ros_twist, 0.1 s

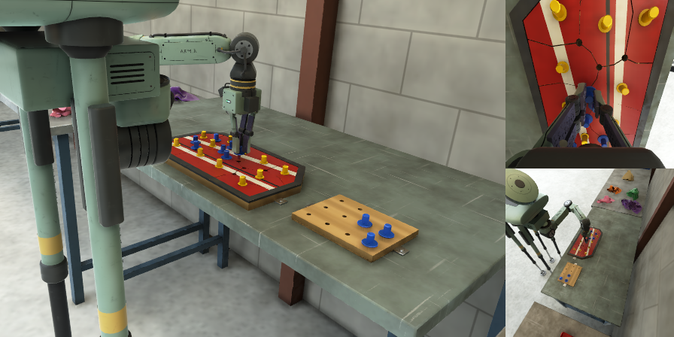R 583 121 67, 0 0 -100, -100 1 0, 11. Base. Camera -132 -711 446, 63 68 -37, 75 -66 6

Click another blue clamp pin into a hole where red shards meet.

twist: {linear: {x: -0.001, y: 0.002, z: -0.021}, angular: {x: 0.00, y: 0.00, z: 0.00}}
gripper: {position: 0.000}
cmd_vel: {linear: {x: 0.000, y: 0.000}, angular: {z: 0.00}}
